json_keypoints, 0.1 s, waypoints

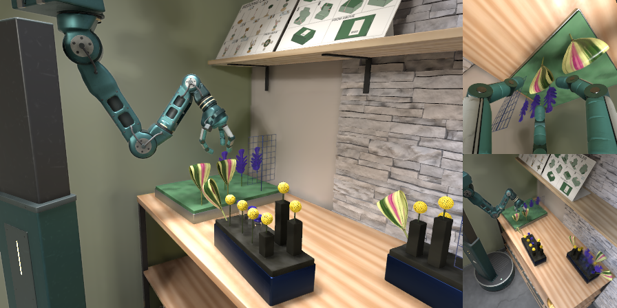R 399 -293 273, 34 -3 -94, 17 98 4, 58, tips 0 -38 152, 32 19 152, -32 18 152. Base. Camera -569 -897 489, 85 49 -21, 50 -86 1
{"arm": {"points": [358.2, -290.0, 385.6, 391.8, -331.3, 271.2, 405.4, -254.7, 274.0], "thumb": [0.0, -37.7, 152.2], "index": [32.2, 18.6, 152.3], "middle": [-31.8, 18.4, 152.1]}, "base": [0.0, 0.0, 0.000]}

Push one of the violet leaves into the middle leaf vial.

{"arm": {"points": [429.2, -252.0, 387.9, 459.4, -297.6, 274.1, 478.5, -221.1, 275.8], "thumb": [0.0, -37.7, 152.3], "index": [32.5, 18.7, 152.4], "middle": [-31.7, 17.9, 152.4]}}
